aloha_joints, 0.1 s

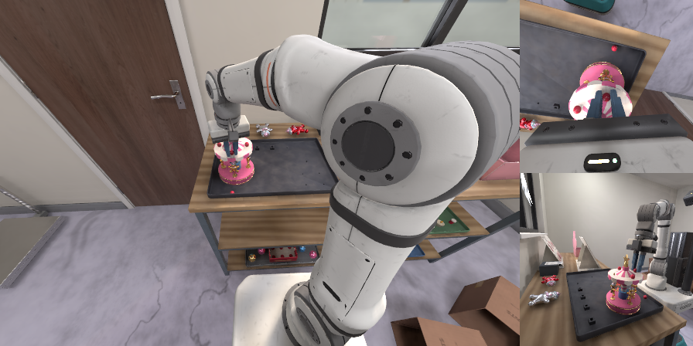R joints -30 4 103 -2 63 12, 471 225 157, 16 5 -99, -32 95 0, 15. Torso joints 334. Base. Camera 5 147 518, 71 -3 -71, -4 -100 0
[-0.519, 0.072, 1.799, -0.041, 1.105, 0.211, 0.13, 0.334, 0.000, 0.000, 0.000]

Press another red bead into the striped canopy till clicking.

[-0.518, 0.078, 1.810, -0.042, 1.090, 0.211, 0.00, 0.334, 0.000, 0.000, 0.000]
